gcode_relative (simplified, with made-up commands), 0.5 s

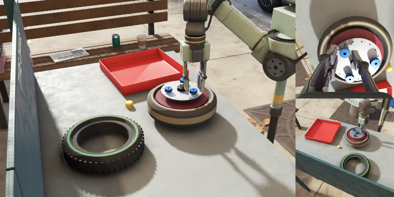R 594 35 1017, 0 0 -100, 98 -19 0, 33. Camera 1036 962 1547, -25 -83 -49, -95 31 -4

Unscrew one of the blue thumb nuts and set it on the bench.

G91 G1 X0.5 Y-0.2 Z-5.5 A0.0 B0.0 C0.0 S15.0
